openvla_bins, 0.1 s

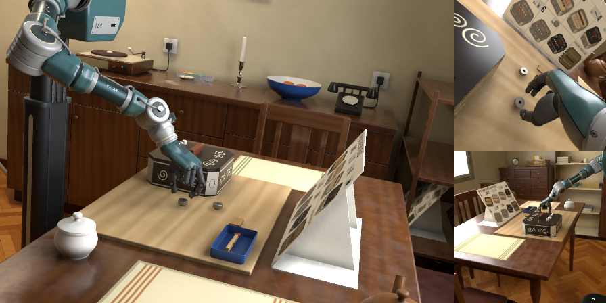R -116 104 1387, -13 95 27, 96 19 -20, 36, tips 15 22 124, 24 72 125, 7 73 125, -10 40 66, -22 39 59. Base. Camera 1321, 13 -95 -28

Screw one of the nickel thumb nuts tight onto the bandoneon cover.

128 128 128 128 128 128 94 128 128 128 128 128 128 128 128 128 128 128 128 128 128 128 128 128 128
